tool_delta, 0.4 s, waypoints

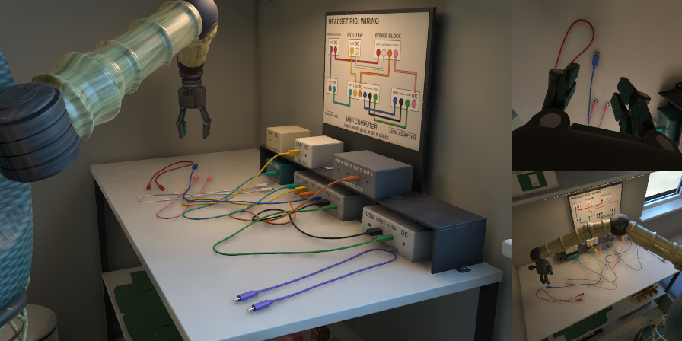R -203 334 1751, 1 100 7, 99 0 -13, 66. Camera 464, 0 26 97, 100 1 0

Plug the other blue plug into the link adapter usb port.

R507490567501503486500
